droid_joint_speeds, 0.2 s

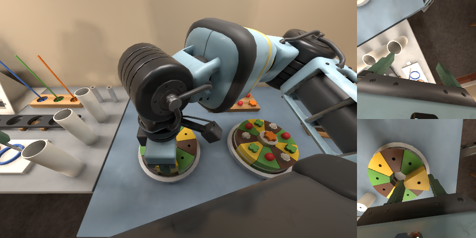R joints 130 19 -81 124 -78 95 -148, 340 -28 91, -1 1 -100, -96 27 1, 59. L joints 150 67 -85 123 117 -109 96, 380 308 194, -1 0 -100, -58 81 0, 110. Torso joints 324. Base. Head -16 50. Camera 214 -21 380, 62 -18 -77, -28 -96 0

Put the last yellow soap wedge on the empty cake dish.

[-0.14, 0.01, -0.13, 0.03, -0.20, -0.07, -0.01, 0.52, 0.00, 0.00, 0.00, 0.00, 0.00, 0.00, 0.00, 0.00, 0.000, 0.000, 0.000, 0.00, 0.00, 0.00]
